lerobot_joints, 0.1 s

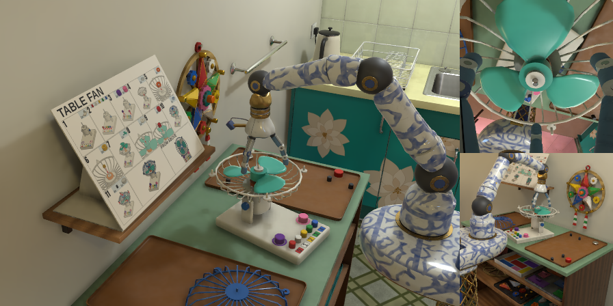R joints -15 32 -18 80 12 73 99, 567 40 240, -5 4 -100, -23 -97 -2, 142, tips 0 -82 147, 70 41 147, -70 40 147. Torso joints 542. Base. Camera 96 1341 1007, 35 -81 -47, -91 -41 2
{"j1.pos": -15.0, "j2.pos": 32.1, "j3.pos": -17.7, "j4.pos": 79.6, "j5.pos": 11.9, "j6.pos": 72.9, "j7.pos": 99.0, "grip.pos": 100, "thumb_x.pos": 0.0, "thumb_y.pos": -81.6, "thumb_z.pos": 146.6, "index_x.pos": 70.4, "index_y.pos": 40.6, "index_z.pos": 146.6, "middle_x.pos": -70.2, "middle_y.pos": 40.4, "middle_z.pos": 146.5, "t1.pos": 542.5, "forward.pos": 0.0, "left.pos": 0.0, "turn_left.pos": 0.0}

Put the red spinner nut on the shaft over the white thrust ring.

{"j1.pos": -12.9, "j2.pos": 29.6, "j3.pos": -18.3, "j4.pos": 82.8, "j5.pos": 11.4, "j6.pos": 72.2, "j7.pos": 95.7, "grip.pos": 87, "thumb_x.pos": 0.0, "thumb_y.pos": -68.3, "thumb_z.pos": 146.8, "index_x.pos": 59.9, "index_y.pos": 34.3, "index_z.pos": 146.7, "middle_x.pos": -59.7, "middle_y.pos": 34.1, "middle_z.pos": 146.6, "t1.pos": 542.5, "forward.pos": 0.0, "left.pos": 0.1, "turn_left.pos": 0.0}
